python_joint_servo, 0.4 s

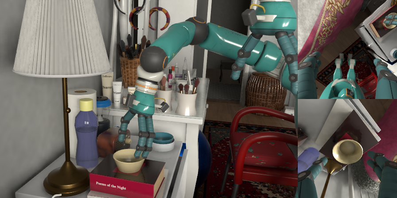R joints -40 144 66 84 -77 61 129, 627 -286 788, 26 -1 -96, 1 100 -1, 99, tips 0 -59 146, 12 57 147, -12 57 147. L joints 152 43 -81 83 -60 100 -14, 474 -13 1002, 0 0 -100, 0 -100 0, 126, tips 0 75 145, 12 -74 147, -12 -74 147. Torso joints 288. Camera 972 343 1094, -52 -82 -24, -85 53 3
right.servo_j([-0.707, 2.521, 1.160, 1.458, -1.340, 1.069, 2.251])
right.gripper.move(0.099)
right.move_thumb(0.000, -0.059, 0.146)
right.move_index(0.012, 0.057, 0.147)
right.move_middle(-0.012, 0.057, 0.147)
left.servo_j([2.658, 0.756, -1.407, 1.453, -1.044, 1.747, -0.249])
left.gripper.move(0.126)
left.move_thumb(0.000, 0.075, 0.145)
left.move_index(0.012, -0.074, 0.147)
left.move_middle(-0.012, -0.074, 0.147)
torso.move(0.288)

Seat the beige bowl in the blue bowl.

right.servo_j([-0.747, 2.542, 1.130, 1.457, -1.356, 1.001, 2.268])
right.move_middle(-0.012, 0.058, 0.147)
